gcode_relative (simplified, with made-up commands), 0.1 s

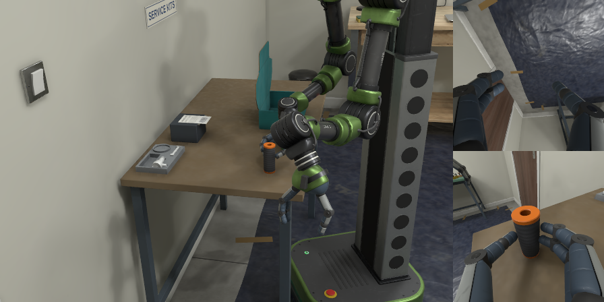R 366 78 864, 73 61 -32, 64 -77 0, 35, tips 0 -27 145, 12 28 147, -12 24 146. L 421 550 894, 18 13 -98, -70 71 -3, 79, tips 0 48 146, 12 -48 147, -12 -48 147. Base. Camera 788 1547 1596, -16 -89 -43, -98 20 -4

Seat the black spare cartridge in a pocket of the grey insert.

T1 G91 G1 X0.5 Y-0.1 Z11.6 A-0.3 B-0.1 C0.2 S17.3
T1 M100 (thumb) 0.0 5.8 -2.0
T1 M100 (index) 0.0 -4.3 -1.0
T1 M100 (middle) 0.0 -4.0 -1.3
T2 G91 G1 X0.0 Y0.0 Z0.0 A0.0 B0.0 C0.0 S79.7
